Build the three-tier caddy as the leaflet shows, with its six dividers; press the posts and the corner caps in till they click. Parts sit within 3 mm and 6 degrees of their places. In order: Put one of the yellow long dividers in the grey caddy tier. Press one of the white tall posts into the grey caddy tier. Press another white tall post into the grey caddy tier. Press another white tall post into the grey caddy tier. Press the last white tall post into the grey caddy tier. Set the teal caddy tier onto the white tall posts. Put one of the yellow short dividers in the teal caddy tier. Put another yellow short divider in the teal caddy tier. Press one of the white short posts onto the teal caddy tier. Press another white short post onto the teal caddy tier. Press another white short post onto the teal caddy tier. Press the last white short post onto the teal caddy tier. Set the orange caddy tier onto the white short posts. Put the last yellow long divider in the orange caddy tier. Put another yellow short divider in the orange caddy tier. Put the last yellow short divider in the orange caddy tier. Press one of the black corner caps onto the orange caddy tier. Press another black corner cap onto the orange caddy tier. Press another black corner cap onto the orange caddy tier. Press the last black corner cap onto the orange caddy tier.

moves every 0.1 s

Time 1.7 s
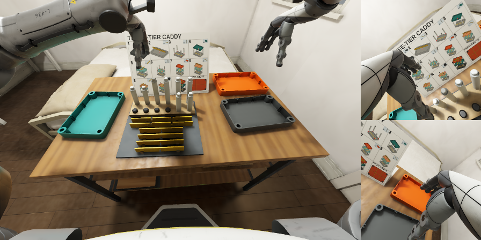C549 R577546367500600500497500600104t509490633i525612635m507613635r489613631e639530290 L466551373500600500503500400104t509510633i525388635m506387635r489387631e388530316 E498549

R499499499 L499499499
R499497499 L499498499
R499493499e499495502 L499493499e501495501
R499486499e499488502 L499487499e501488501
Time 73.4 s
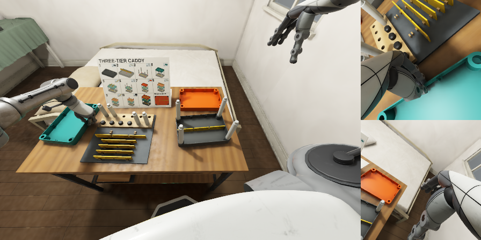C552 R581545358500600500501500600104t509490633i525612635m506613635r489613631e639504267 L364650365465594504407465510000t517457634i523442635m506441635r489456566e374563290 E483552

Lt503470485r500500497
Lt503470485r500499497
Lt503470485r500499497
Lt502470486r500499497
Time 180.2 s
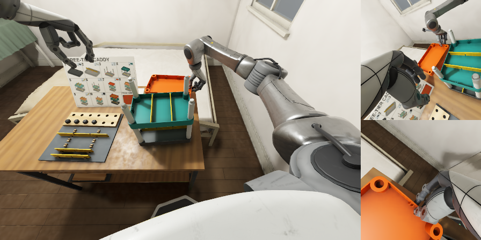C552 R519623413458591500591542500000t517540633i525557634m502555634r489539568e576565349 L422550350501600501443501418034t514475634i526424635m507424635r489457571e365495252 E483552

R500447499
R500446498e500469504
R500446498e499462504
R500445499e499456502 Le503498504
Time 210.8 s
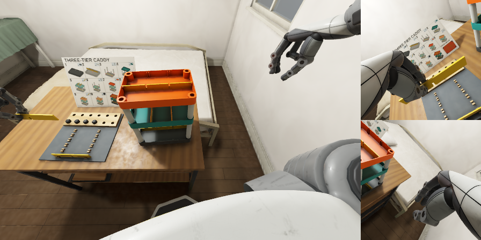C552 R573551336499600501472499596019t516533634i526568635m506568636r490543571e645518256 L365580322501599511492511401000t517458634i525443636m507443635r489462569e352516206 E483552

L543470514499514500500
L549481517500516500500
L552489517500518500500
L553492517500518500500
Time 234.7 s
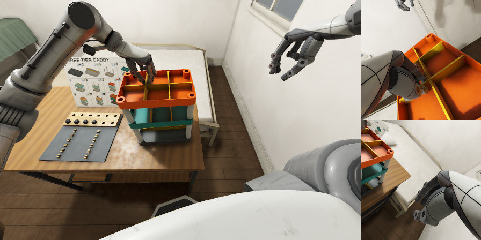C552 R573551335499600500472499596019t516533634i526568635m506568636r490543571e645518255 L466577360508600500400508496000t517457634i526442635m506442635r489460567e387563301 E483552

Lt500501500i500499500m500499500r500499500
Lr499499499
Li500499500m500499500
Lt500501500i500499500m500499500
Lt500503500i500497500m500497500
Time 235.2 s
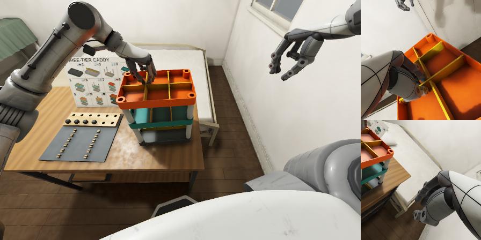C552 R573551335499600500472499596019t516533634i526568635m506568636r490543571e645518255 L466577360508600500400508496002t517459634i526439636m507440636r488459566e387563301 E483552

Lt499507500i500493500m500492500r501499502
Lt498510500i500491500m500490500r501498503
Lt498511500i500490500m500489500r501498504
Lt498511500i500489500m500490500
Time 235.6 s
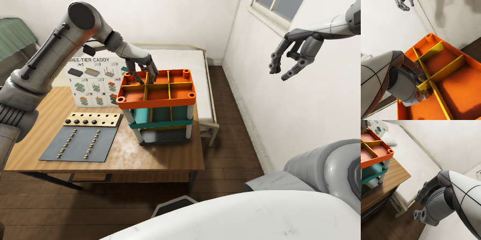C552 R573551335499600500472499596019t516533634i526568635m506568636r490543571e645518255 L466577360508600500400508496022t515469634i526430635m507430636r489457569e387563301 E483552

Lt498511500i500489500m500489500
Lt499507500
Lr500500501
hold
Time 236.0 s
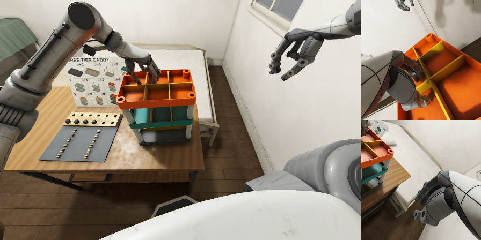C552 R573551335499600500472499596019t516533634i526568635m506568636r490543571e645518255 L466577360508600500400508496043t514479634i526419635m507419636r489457571e387563301 E483552

hold
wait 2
L499497499
L499484499
L498468498
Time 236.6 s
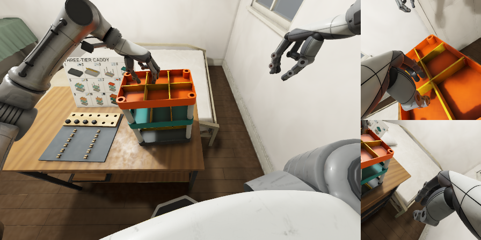C552 R573551335499600500472499596019t516533634i526568635m506568636r490543571e645518254 L466573360508600500400508496043t514479634i526419635m507419636r489457571e387562301 E483552

L491457498500498500500
L481458499500494501500
L465476500500489501500
L450497501500485501500
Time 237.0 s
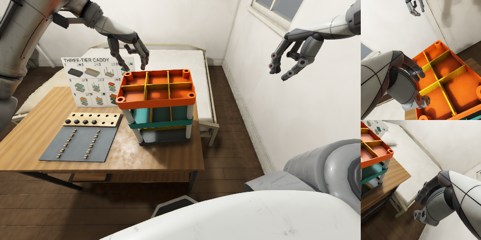C552 R573551335499600500472499596019t516533634i526568635m506568636r490543571e644518255 L456560361507600501401507485043t514479634i526419635m507419636r489457571e383553300 E483552

L443513501500484501500
L443518501500484501500
L445519501500484501500
L445519501499483502500
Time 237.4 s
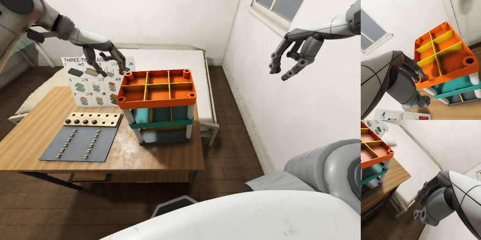C552 R573551335499600500472499596019t516533634i526568635m506568636r490543571e645519255 L433568362505600502407506462043t514479634i526419635m507419636r489457571e371558287 E483552

L445519501499483502500
L445519501500483502500e478505470
L445519501500484501500
L445519501500484501500
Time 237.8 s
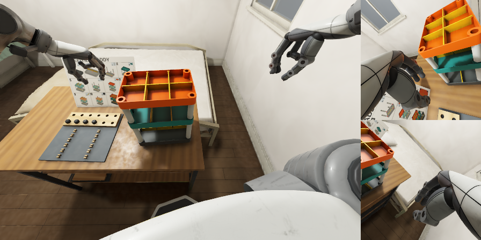C552 R573551335499600501472499596019t516533634i526568635m506568636r490543571e645519255 L410576363503600502419504442043t514479634i526419635m507419636r489457571e362560275 E483552

L445519501499483501500
L445519501499483502500
L446522501499484502500
L449526501500485502500
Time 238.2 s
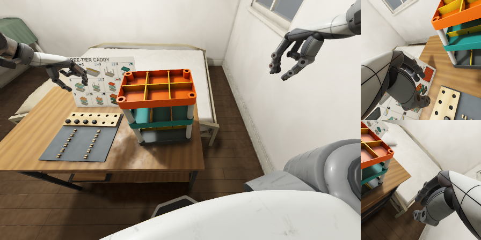C552 R573551335499600501472499596019t516533634i526568635m506568636r490543571e645519255 L388585364501600500435501424043t514479634i526419635m507419636r489457571e357563266 E483552

L457535501500487501500
L467544501500490501500
L480552500500493501500
L490556500
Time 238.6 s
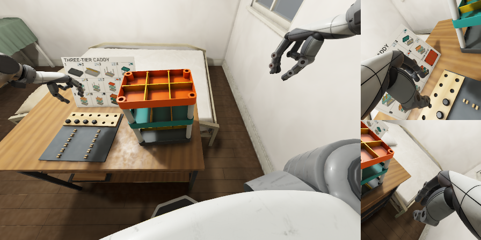C552 R573551335499600501472499596019t516533634i526568635m506568636r490543571e645519255 L376604365501600500446500416043t514479634i526419635m507419636r489457571e356570260 E483552

L498558499
L501558499
L501557499e508525498
L500555499
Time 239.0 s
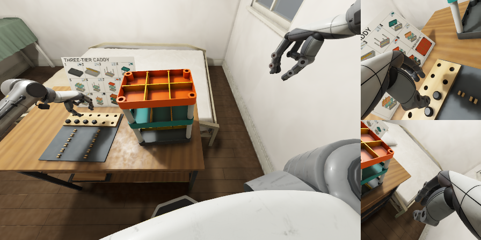C552 R573551335499600501472499596019t516533634i526568635m506568636r490543571e645519255 L375628365501600500445500416043t514479634i526419635m507419636r489457571e358581258 E483552

L501545499
L501534499
L501517500
hold
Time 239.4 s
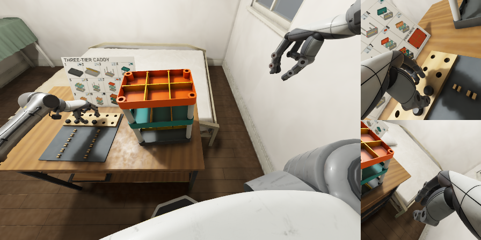C552 R573551335499600501472499596019t516533634i526568635m506568636r490543571e645519255 L375640365500600500445500416043t514479634i526419635m507419636r489457571e361587258 E483552

hold
hold
L500499499
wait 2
L501499500
hold
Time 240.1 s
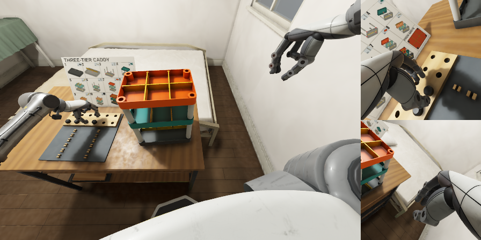C552 R573551335499600501472499596019t516533634i526568635m506568636r490543571e645518255 L375640365500600500445500416043t514479634i526419635m507419636r489457571e361588258 E483552

hold
hold
L499504498t501495500i500504500m500504500
L498510498499499500500t501492500i500507500m500508500
L498515499t502489500i500510500m500510500
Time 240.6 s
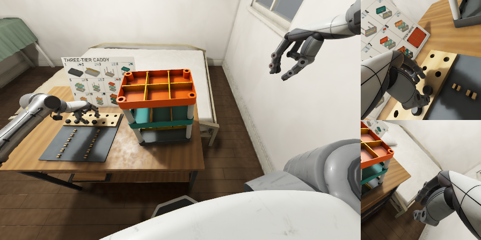C552 R573551335499600501472499596019t516533634i526568635m506568636r490543571e645519255 L375642365500600500446500416035t514475634i526423635m507423636r489457571e361588258 E483552

L499515499t502489500i500510500m500511500
L500511499t502490500i500511500m500511500
L500505499t500497500i500506500m500506500
Lt500493498i499503499m500503498r500499499
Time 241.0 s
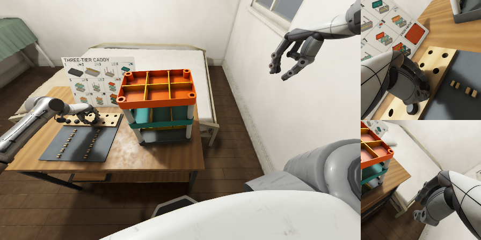C552 R573551335499600501472499596019t516533634i526568635m506568636r490543571e645519255 L375646365500600500446500416019t515468635i526432636m507433637r489457571e363590258 E483552

Lt502477491i498509496m500509494r500499497
Lt504464483i497516493m499515491r500500497
Lt505462482i497519493m499517492r500500497
Lt505462482i497520492m499518492r500500497
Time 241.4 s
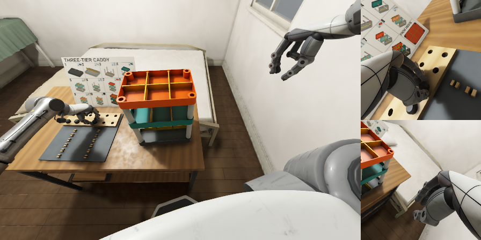C552 R573551335499600501472499596019t516533634i526568635m506568636r490543571e645518255 L375646365500600499446500416016t516465633i526432635m506433635r489456568e363590258 E483552

Lt504463482r500500497
Lt504463482r500500497
Lt504463482r500499497
L501499499t504463482r500499497
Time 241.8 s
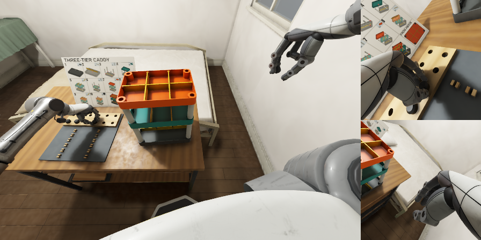C552 R573551335499600501472499596019t516533634i526568635m506568636r490543571e645518255 L375646365500600500446500416016t516465633i527432635m506433635r489456564e363590258 E483552

L501489499t504463482r500499497
L501475499t504463482
L501457499t504463482r500499498
L500446498t504463483i495521492
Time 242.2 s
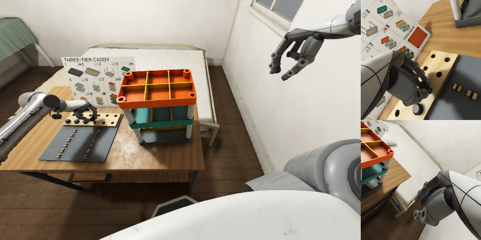C552 R573551335499600500472499596019t516533634i526568635m506568636r490543571e645518255 L375637365500600500446500416015t516465633i527432635m506433635r489455561e361586258 E483552

L500441498t504464483r500499499
L500441499t504463483
L499440500t504463482r500499500
L500440500t504464482e494470507
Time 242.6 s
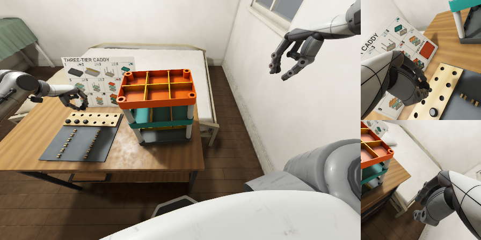C552 R573551335499600501472499596019t516533634i526568635m506568636r490543571e645518255 L375613365500600500446500416016t516465633i525431635m506433635r489454560e357576259 E483552

L499439499t504464482e495469508
L500439499t504464483e497470509
L500440499t504464483e499471511
L502441499t504464483i497522491e500470512
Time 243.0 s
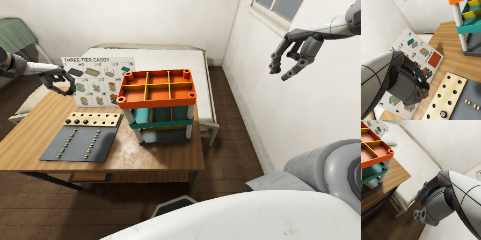C552 R573551335499600501472499596019t516533634i526568635m506568636r490543571e645519255 L375589365500600500446500416016t516464633i525431636m506433635r489453560e355563262 E483552

L508442499500500500500t503464483
L517445501t503464483
L532457502500499500500t503464483
L546471504499498500500t503464483
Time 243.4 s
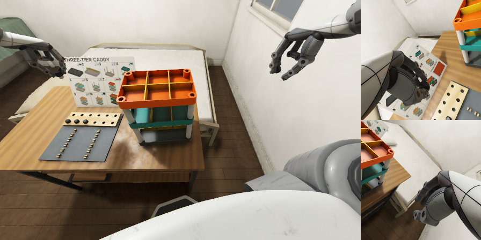C552 R573550335499600501472499596019t516533634i526568635m506568636r490543571e645518255 L382567365500600500447500415015t516464633i526432635m506433635r489453560e356553267 E483552

L555486505499498500500t503464483
L558495505500498500500t503464483
L560500505500498500500t503464483
L559500504500498500500t503464483
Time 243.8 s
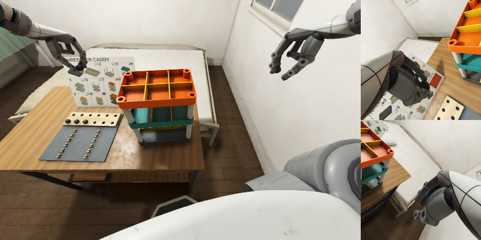C552 R573551335499600500472499596019t516533634i526568635m506568636r490543571e645518255 L405564368499600499450499414015t516464633i526432635m506433635r489453560e361552276 E483552

L558500504500498500500t503464483
L558500505500498500500t503464483
L558499505500498500500t503464483i496522491
L558500505500497499500t503464483
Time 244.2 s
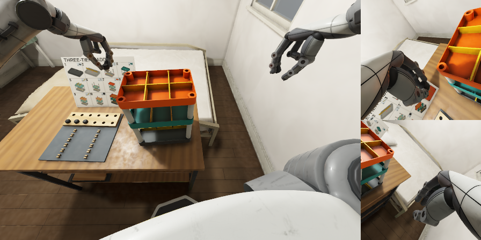C552 R573551335499600500472499596019t516533634i526568635m506568636r490543571e645518255 L429564370499600498452498412015t516464633i527432635m506433635r489453560e370552287 E483552

L559500504t503464483
L558500504500498500500t503464483
L558499504500498500500t503464483
L558499505501498500500t503464483
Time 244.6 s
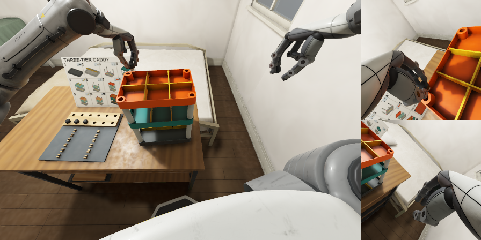C552 R573551335499600500472499596019t516533634i526568635m506568636r490543571e645518255 L454564373499600497455497411015t516464633i527432635m506433635r489453560e383552299 E483552

L558500505501498500500t503464483
L557500504500497500500t503464483
L558499504t503464483
L558499504500498500500t503464483e543491520
